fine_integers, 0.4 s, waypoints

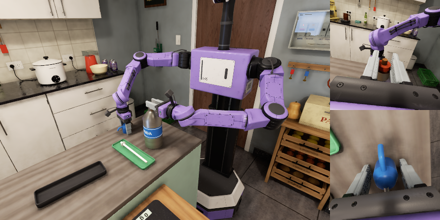R 526 -356 18, -1 0 -100, -21 -98 0, 62. L 513 -141 245, -5 -100 0, -100 5 1, 27. Base. Camera 1055 404 588, -68 -58 -45, -63 77 -3
52552,-35630,1808,-31234,3331,91,6159,51275,-14065,24497,11735,-12247,11697,2699,0,0,0

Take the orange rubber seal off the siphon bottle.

52364,-35527,1895,-31234,3331,66,6158,51290,-14074,24479,11727,-12260,11704,1909,9,0,-4
